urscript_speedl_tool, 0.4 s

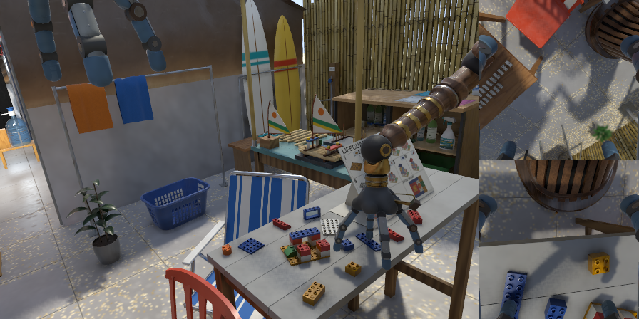R 339 585 801, -5 97 -24, -98 0 18, 195, tips 0 -110 178, 110 0 179, 0 110 179, -110 0 179. L -200 8 395, 0 100 0, 78 0 63, 195, tips 0 110 179, 110 0 179, 0 -110 179, -110 0 179. Base. Camera 642, -3 33 94, 100 10 0

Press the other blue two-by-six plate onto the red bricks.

speedl(in_tool([0.003, 0.000, 0.019, 0.00, 0.01, 0.00]), a=5) # right
rq_move(0) # right
set_thumb([0.000, 0.000, 0.000]) # right
set_index([0.000, 0.000, 0.000]) # right
set_middle([0.000, 0.000, 0.000]) # right
set_ring([0.000, 0.000, 0.000]) # right
speedl(in_tool([0.000, 0.000, 0.000, 0.00, 0.00, 0.00]), a=5) # left
rq_move(0) # left
set_thumb([0.000, 0.000, 0.000]) # left
set_index([0.000, 0.000, 0.000]) # left
set_middle([0.000, 0.000, 0.000]) # left
set_ring([0.000, 0.000, 0.000]) # left
set_base([0.000, 0.000, 0.000])
